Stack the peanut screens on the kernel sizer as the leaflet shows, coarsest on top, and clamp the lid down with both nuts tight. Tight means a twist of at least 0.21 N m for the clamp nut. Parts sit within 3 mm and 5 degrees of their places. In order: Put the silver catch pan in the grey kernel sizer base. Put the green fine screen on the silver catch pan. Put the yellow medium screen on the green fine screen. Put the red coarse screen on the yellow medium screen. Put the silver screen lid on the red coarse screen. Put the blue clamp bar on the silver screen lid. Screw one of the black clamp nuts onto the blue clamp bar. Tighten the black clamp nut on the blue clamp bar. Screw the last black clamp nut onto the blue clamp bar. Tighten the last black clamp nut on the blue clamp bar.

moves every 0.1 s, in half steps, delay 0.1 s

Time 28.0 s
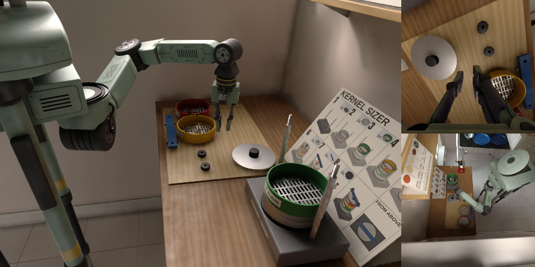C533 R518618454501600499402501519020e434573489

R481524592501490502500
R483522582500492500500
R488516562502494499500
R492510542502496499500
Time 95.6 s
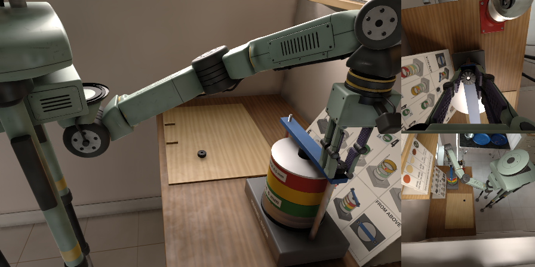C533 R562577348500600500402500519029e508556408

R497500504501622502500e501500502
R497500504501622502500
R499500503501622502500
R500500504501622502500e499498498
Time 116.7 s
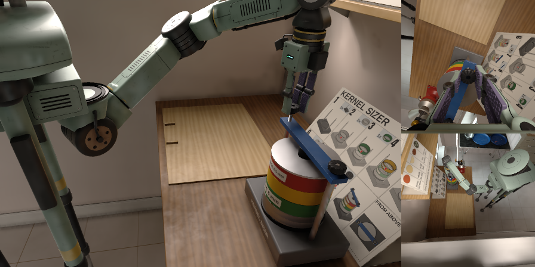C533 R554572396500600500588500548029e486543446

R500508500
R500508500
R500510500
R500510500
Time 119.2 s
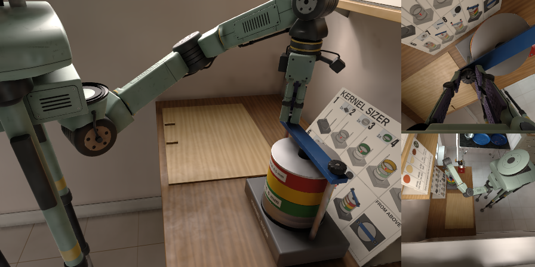C533 R554577396500600500442500419029e493556449

R501502497500622500500e502500499
R501502497500622500500e502500499
R501502497500622500500e502500499
R501502497500622500500e500502500
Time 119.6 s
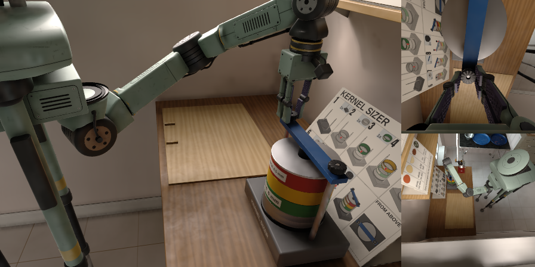C533 R554577396500600500400500493029e493556449

R501502497500626500500e503500496
R501502497502624499500e501500497
R499502498500620500500e500500500
R499502498500622500500e500500500
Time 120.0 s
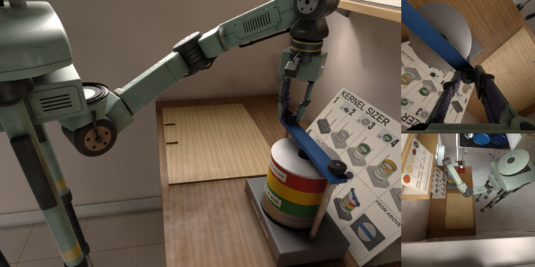C533 R554577396500600500433500574029e493556449

R499502498500622500500e500500500
R499502498500622500500e502500499
R500502500500622500500e502498499
R500502500500614500500e500500500
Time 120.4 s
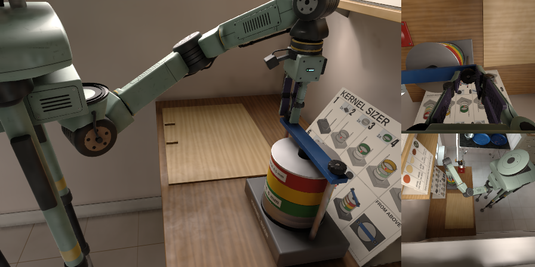C533 R554577396500600500515500599029e493556449

R500502500500574500500
hold
hold
hold
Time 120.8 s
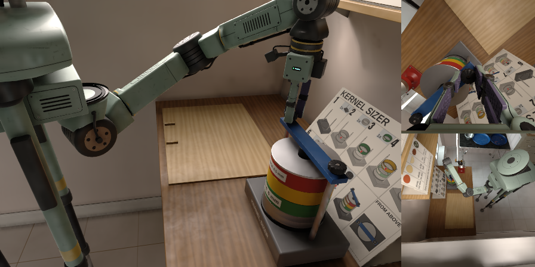C533 R554577396500600500556500583029e493557449

R500502500502498499510
R500502500500488500500
R500502500500448500500
R500500500500404500500
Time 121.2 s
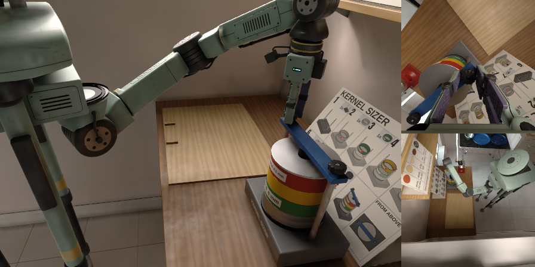C533 R554577396500600500542500591039e493556449

R500498500500382500500
R500500500500380500500
R501500502500378500500
R500500500500380500500
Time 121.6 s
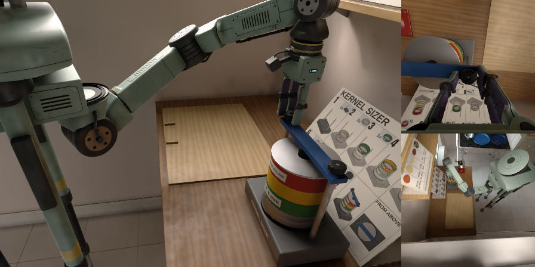C533 R554577396500600500458500591039e490550449

R500500500499376498500
R500500500499378498500e488482499
R500498500500376500500e493490499
R500500500500378500500e503502501
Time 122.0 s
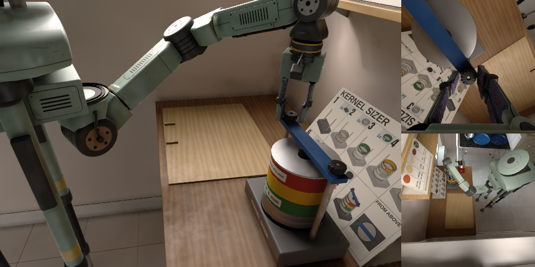C533 R554577396500600500403500523039e487546448

R500500500500380500500
R500500500500380500500e499504503
R500500500499378498500
R500500500499378498500e501504502
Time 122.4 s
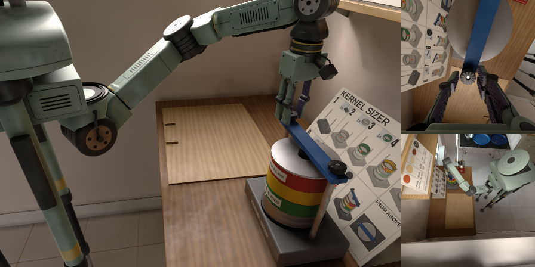C533 R554577396500600500420500440039e487546448

R501500502500380500500e503506501
R500500500500376500500e504504500
R500500500500376500500e500498500
R500500500500376500500e500498500
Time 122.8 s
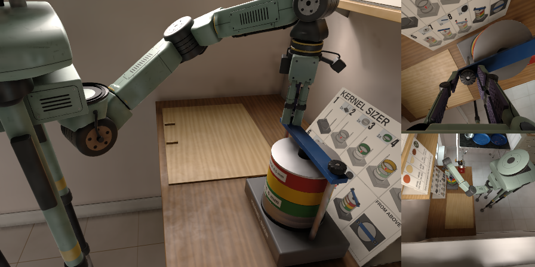C533 R554577396500600500497500400039e487546448

R500500500500378500500e500500500
R500500500500378500500e500500500
R500500500500378500500e501506502
R500500500500380500500e497498499
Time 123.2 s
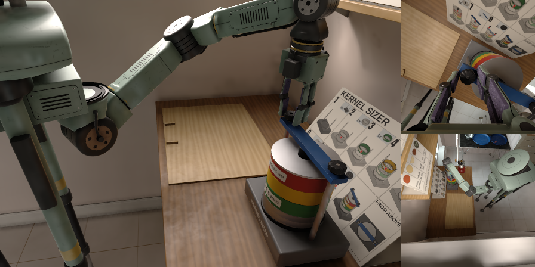C533 R554577396500600500576500435039e487547448

R500500500500380500500e500500500
R500500500500378500500e497496499
R500500500500378500500
R500500500500388500500
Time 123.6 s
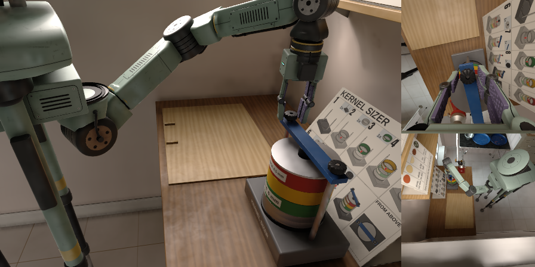C533 R554577396500600500598500518039e486545448

R499498498500430500500
R500500500500470500500
hold
hold
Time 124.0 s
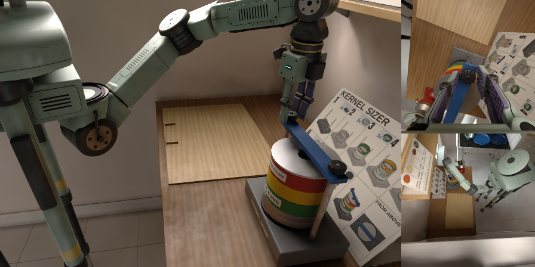C533 R554577396500600500588500548039e484542447

R499500498500504500461
R500500500500512500500
R500500500500552500500
R500500500500596500500e519532511
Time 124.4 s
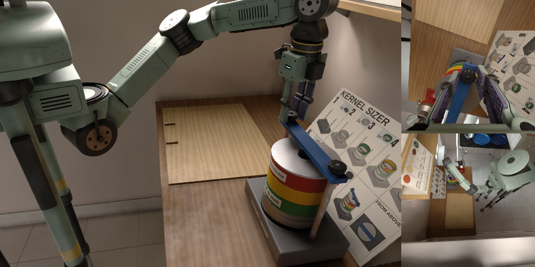C533 R554577396500600500594500534030e485543447

R501500502500618500500
R503500501500624500500
R503500501500622500500
R503500501500620500500
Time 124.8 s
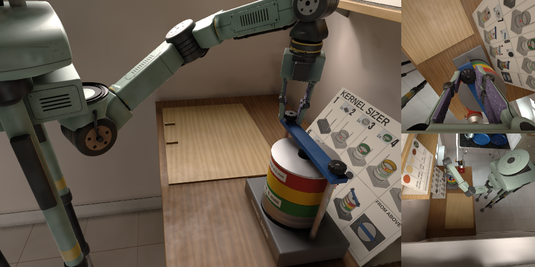C533 R554577396500600500587500450029e489550449

R503500501500622500500
R502500499500622500500
R504500498500620500500
R504500498500624500500
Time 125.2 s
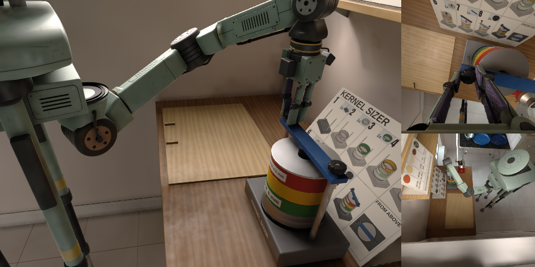C533 R554577396500600500515500401029e492555449

R504500498500622500500e507510496
R504500498500622500500e501500497
R504500498500622500500e501498497
R503500496500624500500e503498496
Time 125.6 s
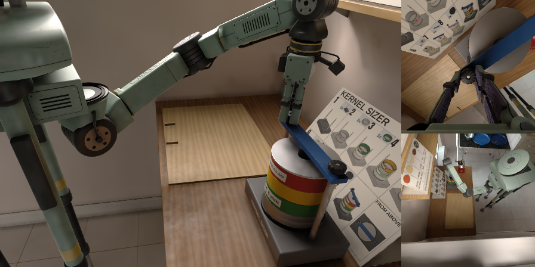C533 R554577397500600500432500426029e493557449

R501500497500620500500e502502499
R501500497500620500500e503498496
R501500497500620500500e501498497
R501500497500624500500e499498498
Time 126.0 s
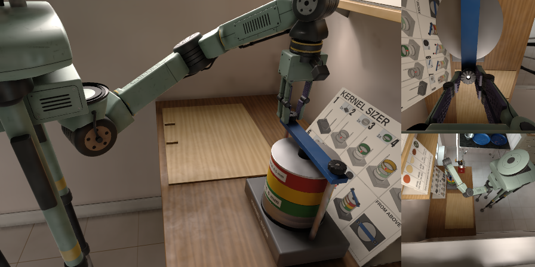C533 R554577397500600500400500506029e493557449

R501500497500622500500e501498497
R501500497500622500500e502500499
R499500498500620500500e502500499
R499500498500620500500e500498500
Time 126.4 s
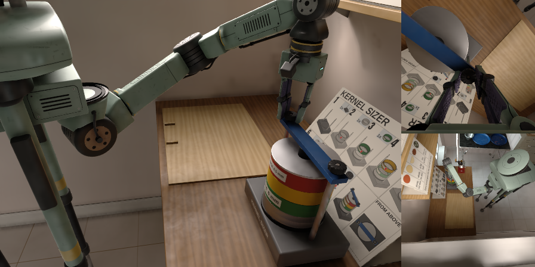C533 R554577396500600500442500581029e493557449

R499500498500622500500e500498500
R499500498500622500500e500500500
R500500500500620500500e500500500
R500500500500614500500e500500500
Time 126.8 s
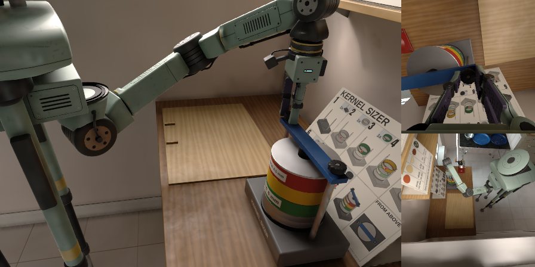C533 R554577396500600500526500597029e493557449

R500500500500572500500
R500500500500528500500
hold
hold
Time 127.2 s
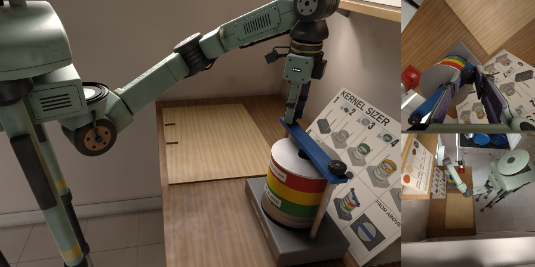C533 R554577396500600500555500583029e494557449

R500500500500498500510
R500500500500488500500
R500500500500448500500
R500500500500404500500
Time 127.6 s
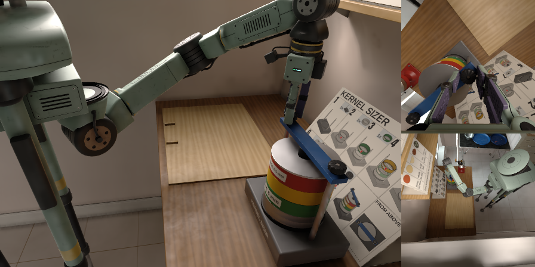C533 R554577396500600500542500591039e493556449

R500500500502382499500
R500500500500380500500
R501500502500380500500
R501500502500380500500e477468498
